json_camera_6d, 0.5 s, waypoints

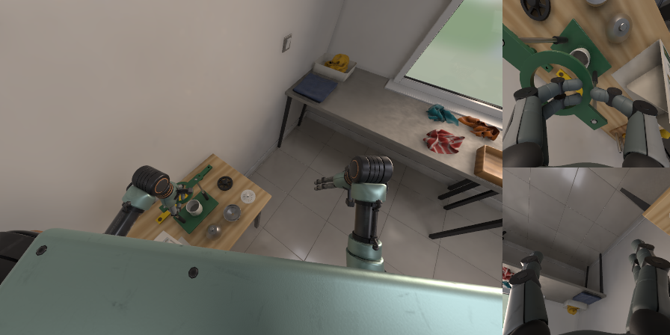R 328 73 638, 15 29 95, -98 -5 17, 126, tips 0 -75 146, 12 74 147, -12 74 147. L -290 142 685, -3 45 89, 9 89 -44, 10, tips 0 14 129, 12 -13 131, -12 -13 132. Base. Camera 892, 0 -53 -85
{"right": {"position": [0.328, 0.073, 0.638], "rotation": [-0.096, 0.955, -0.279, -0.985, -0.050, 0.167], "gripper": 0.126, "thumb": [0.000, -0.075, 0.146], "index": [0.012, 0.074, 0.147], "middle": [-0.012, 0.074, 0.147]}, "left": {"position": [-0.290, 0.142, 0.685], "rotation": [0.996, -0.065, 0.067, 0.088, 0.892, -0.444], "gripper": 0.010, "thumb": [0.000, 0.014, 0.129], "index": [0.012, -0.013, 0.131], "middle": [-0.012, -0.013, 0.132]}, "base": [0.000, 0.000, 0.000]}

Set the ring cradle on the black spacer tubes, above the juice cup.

{"right": {"position": [0.328, 0.074, 0.638], "rotation": [-0.096, 0.955, -0.279, -0.985, -0.050, 0.167], "gripper": 0.126, "thumb": [0.000, -0.075, 0.146], "index": [0.012, 0.074, 0.147], "middle": [-0.012, 0.074, 0.147]}, "left": {"position": [-0.290, 0.149, 0.694], "rotation": [0.996, -0.065, 0.067, 0.088, 0.893, -0.442], "gripper": 0.000, "thumb": [0.000, -0.005, 0.117], "index": [0.012, 0.008, 0.115], "middle": [-0.012, 0.008, 0.117]}, "base": [0.000, 0.000, 0.000]}
